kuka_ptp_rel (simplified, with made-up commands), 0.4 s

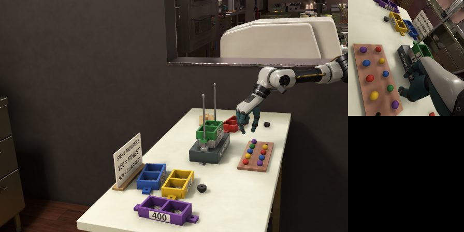R joints -8 48 105 49 -54 -5, 419 -417 847, 1 -1 -100, 97 25 0, 15, tips 15 26 124, 15 67 125, 6 44 73, -10 40 65, -21 39 59. Torso joints 394. Base. Camera 880 961 1375, -12 -94 -31, -99 14 -5

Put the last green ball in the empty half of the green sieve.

PTP_REL {A1 -1.97, A2 -1.10, A3 -0.19, A4 -1.02, A5 1.71, A6 -0.43}
GRIP(14.2)
SET_middle({middle_x -0.1, middle_y -1.1, middle_z 0.5})
SET_ring({ring_x 0.0, ring_y 0.1, ring_z 0.9})
